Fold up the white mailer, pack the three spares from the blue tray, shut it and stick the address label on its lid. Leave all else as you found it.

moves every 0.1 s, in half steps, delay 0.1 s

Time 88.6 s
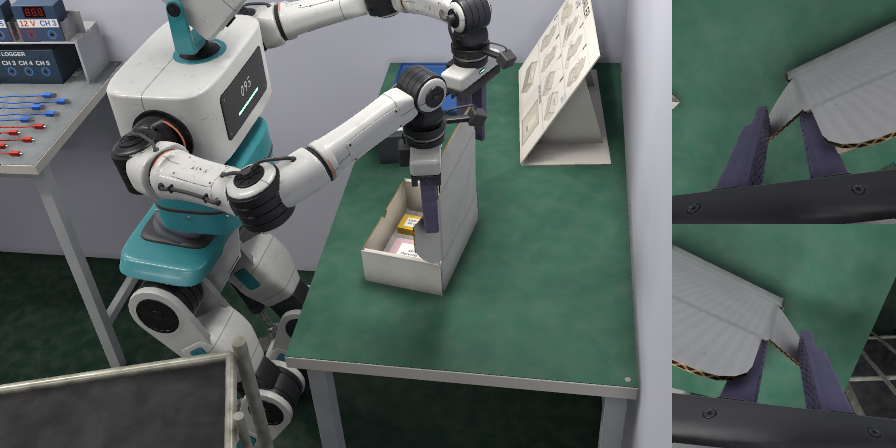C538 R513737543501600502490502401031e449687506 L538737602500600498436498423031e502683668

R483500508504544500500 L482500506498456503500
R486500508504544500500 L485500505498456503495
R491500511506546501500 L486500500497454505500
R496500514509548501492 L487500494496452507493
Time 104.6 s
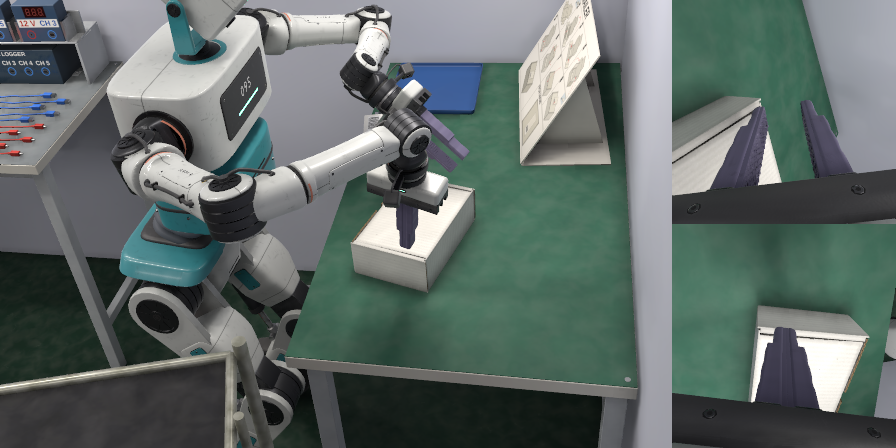C538 R501750547495598519413486547000e439685498 L531747603568559455549419468036e493720706

B493500510
B483500523
R498498503 L498498503 B472499538
R500498504500500500500 B463498550
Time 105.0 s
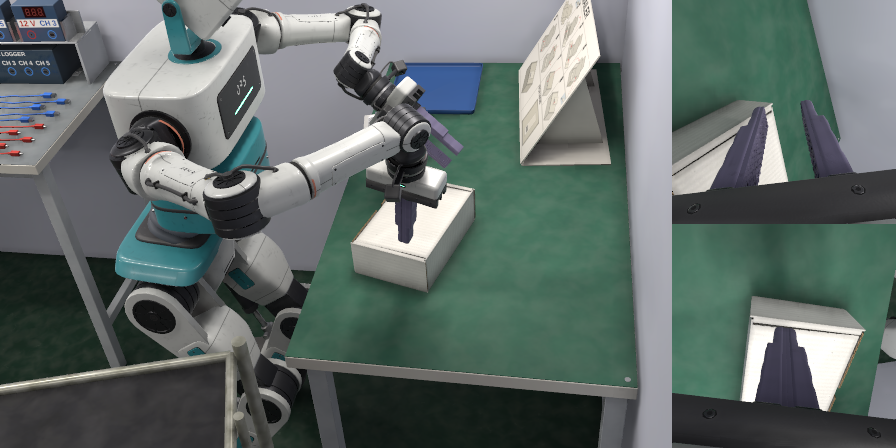C538 R500750553494598518411486543000e440685500 L527748610569559459551419470036e487720710

L499498502 B456498560
L499500502 B452497567
B449497571
R500500500 B448496572
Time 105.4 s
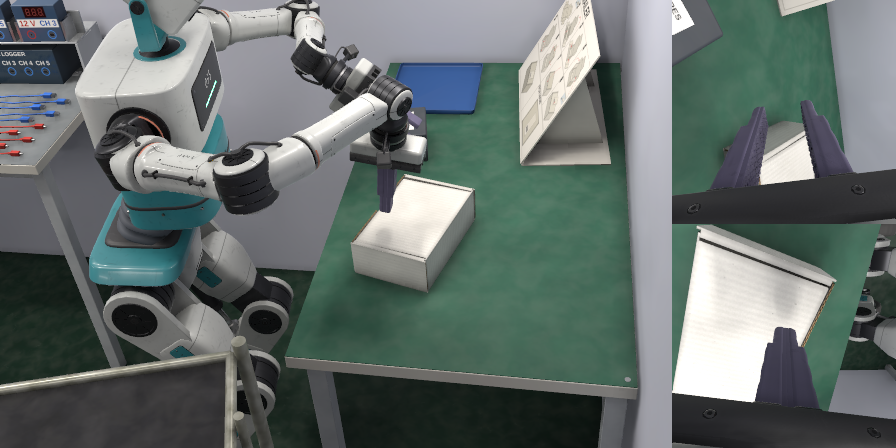C538 R491750578490598517404486525000e443685514 L507747639576559472555419480036e451720729

R500500500 L500498500 B450497570
B454497564
B461498555
R501500498 B469498544
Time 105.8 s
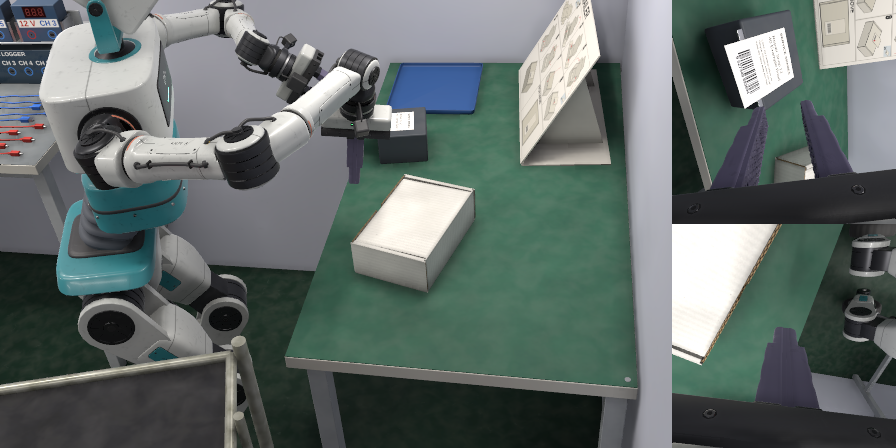C538 R478750600487598515401486507000e442685530 L483747663580559487558419490036e405720742

L502502497 B478499531
R502502497 B488500516
R502502497 L504502498
hold
